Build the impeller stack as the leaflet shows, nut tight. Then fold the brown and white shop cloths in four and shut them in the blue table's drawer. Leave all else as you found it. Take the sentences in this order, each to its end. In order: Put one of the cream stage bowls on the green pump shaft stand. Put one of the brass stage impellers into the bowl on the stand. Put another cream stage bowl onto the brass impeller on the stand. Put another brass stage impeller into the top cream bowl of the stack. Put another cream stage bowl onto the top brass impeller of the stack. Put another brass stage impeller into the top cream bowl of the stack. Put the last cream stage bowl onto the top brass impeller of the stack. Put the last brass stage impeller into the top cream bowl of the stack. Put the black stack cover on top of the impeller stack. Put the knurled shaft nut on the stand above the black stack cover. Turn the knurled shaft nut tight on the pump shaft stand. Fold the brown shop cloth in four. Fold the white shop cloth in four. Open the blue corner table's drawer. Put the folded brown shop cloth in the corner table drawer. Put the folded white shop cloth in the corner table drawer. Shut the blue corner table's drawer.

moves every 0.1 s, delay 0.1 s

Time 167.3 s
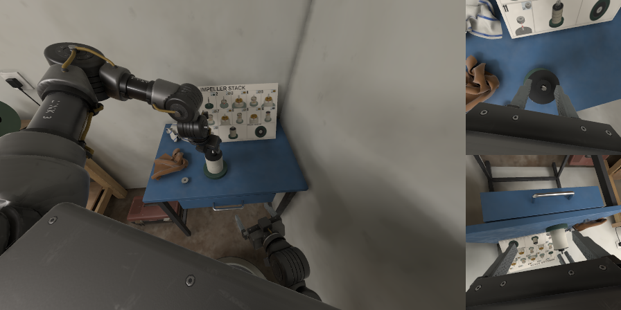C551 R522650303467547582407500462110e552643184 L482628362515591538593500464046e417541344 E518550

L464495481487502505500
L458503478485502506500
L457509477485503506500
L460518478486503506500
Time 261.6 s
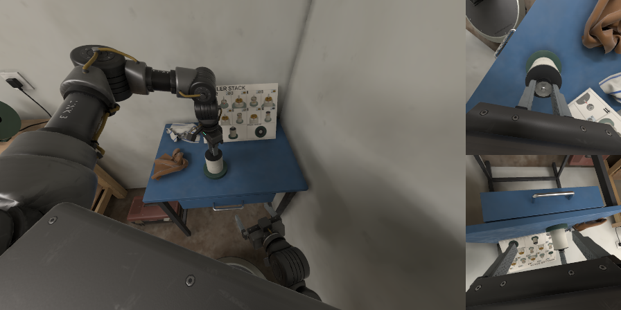C551 R522650303467547582407500462110e552643184 L483632362500600500445500583030e428544347 E518550

L499500500500505500500e501493499
L499500500500504500500e500495499
L499500500500505500500
hold
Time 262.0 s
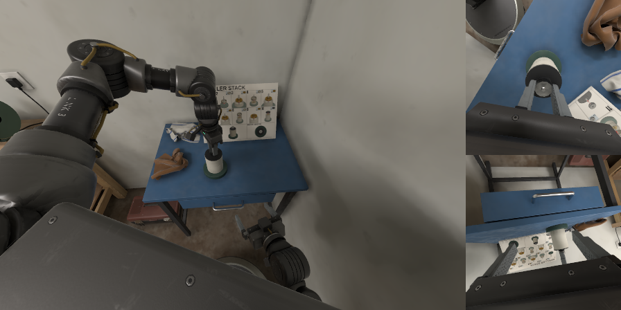C551 R522650303467547582407500462110e552643184 L483631362501600500448500586030e428541347 E518550

L500500500500505500500
L500500500500506500500e503496500
L500500500500508500500
hold
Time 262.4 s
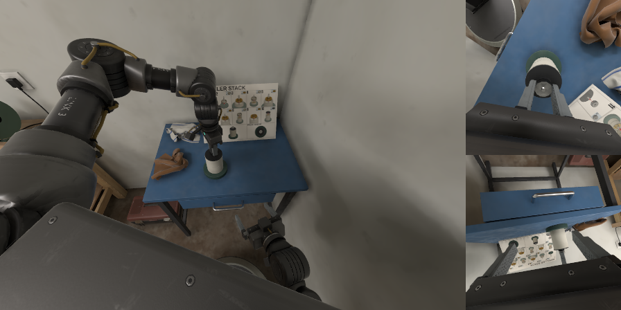C551 R522650303467547582407500462110e552643184 L484632362500600500453500588031e429541347 E518550

hold
hold
L500499500500504500500
L500499500500507500500e501494499
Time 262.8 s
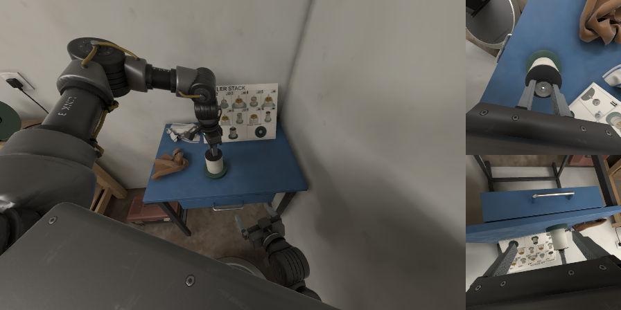C551 R522650303467547582407500462110e552643184 L483632362500600500456500590031e429541347 E518550

L500499500501509500500
L499499500501509500500
L499499500500509500500
L500499500500509500500
